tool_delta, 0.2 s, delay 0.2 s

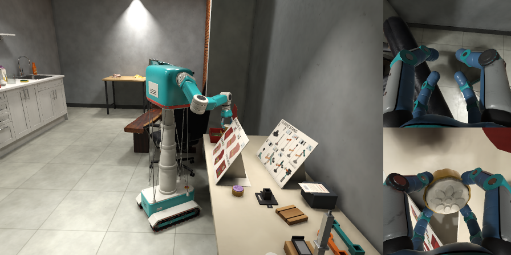R 274 533 1607, 14 99 1, 68 -9 -73, 53, tips 0 -33 123, 33 0 123, 0 34 122, -34 0 123. L 37 382 2383, 70 71 6, 57 -50 -66, 35, tips 0 24 123, 24 0 123, 0 -24 123, -24 0 123. Base. Camera 700, 1 32 95, 100 -3 0

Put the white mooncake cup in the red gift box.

R570451538500500498485t500520492i472500488m500471488r529500487 L500500500500500500501t500500500i500500500m500500500r500500500 B500500500
